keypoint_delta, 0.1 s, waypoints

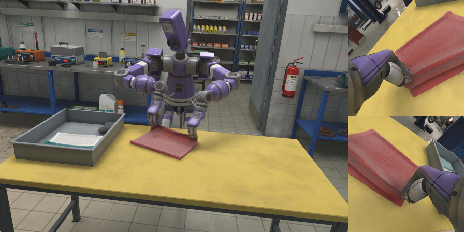R -80 590 1514, 5 99 11, -43 12 -89, 0, tips 12 38 124, 17 53 125, 3 53 126, -12 47 122. L 133 593 1368, 6 99 11, 50 -12 86, 0, tips 17 -37 125, 23 -53 126, 5 -50 125, -13 -47 122. Base. Camera 1453, 2 33 94, 100 -5 0

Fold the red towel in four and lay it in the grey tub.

R496507492509493520509497521t506527488i502485494m501490495r500500500 L494506490518490529519496530t502471487i496520491m500508496r500500500 B500501500
